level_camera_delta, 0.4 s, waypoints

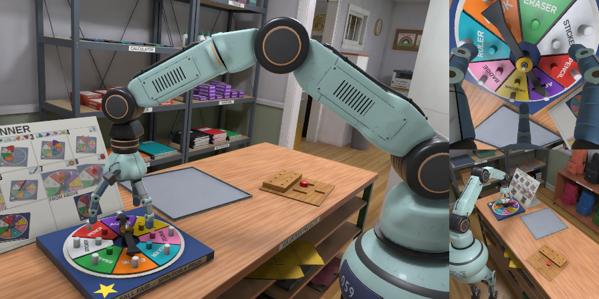R -188 396 780, 5 100 -2, -81 5 58, 129, tips 0 -74 148, 62 36 149, -62 36 149. Base. Camera 502, 3 27 96, 100 -10 0

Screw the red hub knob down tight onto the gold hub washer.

R500498501500500500506t500502499i501500498m499500498 B500500500
